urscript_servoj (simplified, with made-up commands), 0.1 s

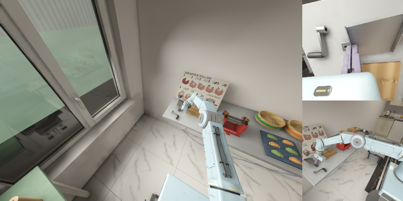R joints -16 79 7 36 6 67 73, 746 308 36, 2 48 -88, 100 4 5, 1. Torso joints 575. Base. Camera 12 226 749, 64 37 -67, 50 -87 0
servoj([-0.2728, 1.3785, 0.1158, 0.6339, 0.1113, 1.1752, 1.2668])
rq_move(251)
set_torso([0.575])
set_base([0.000, 0.000, 0.0000])

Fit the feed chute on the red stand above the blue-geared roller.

servoj([-0.2698, 1.3543, 0.1156, 0.6608, 0.1149, 1.1679, 1.2700])
rq_move(254)
